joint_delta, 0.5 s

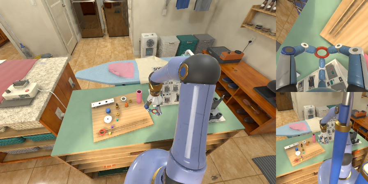R joints 18 29 20 110 -15 52 -5, 452 -26 99, -16 -4 -99, 95 26 -17, 35, tips 0 -26 132, 21 13 132, -22 13 132. Torso joints 573. Base. Camera 20 140 749, 69 -9 -72, -13 -99 0

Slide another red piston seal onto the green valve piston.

R654475468438523528389497t500500499i499499499m501499499 B500500500
